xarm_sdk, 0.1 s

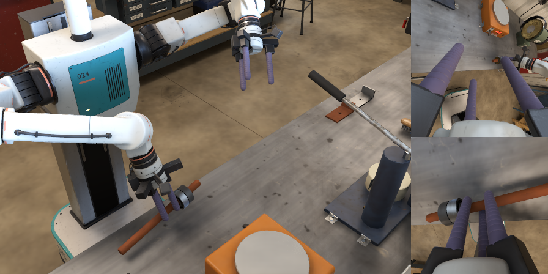R 603 -107 49, 32 11 -94, 58 -81 10, 31. L 535 267 251, 62 -49 -62, 13 -71 69, 81. Camera 1206 -501 865, -59 51 -63, 66 75 -1
right.set_servo_cartesian([603.4, -107.1, 49.4, 174.0, -18.8, 37.4])
right.set_gripper_position(225)
left.set_servo_cartesian([535.4, 267.3, 251.3, 131.8, -22.5, 33.1])
left.set_gripper_position(592)

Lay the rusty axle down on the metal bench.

right.set_servo_cartesian([600.7, -113.9, 40.6, 174.3, -18.3, 36.3])
right.set_gripper_position(0)
left.set_servo_cartesian([535.7, 267.3, 251.0, 132.1, -22.6, 33.0])
